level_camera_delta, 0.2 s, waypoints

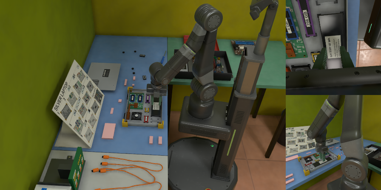R 80 1102 1232, 0 100 0, 100 0 -7, 30. Base. Camera 1151, 0 65 76, 100 0 0

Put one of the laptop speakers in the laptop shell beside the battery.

R498492509500503500500 B500500500
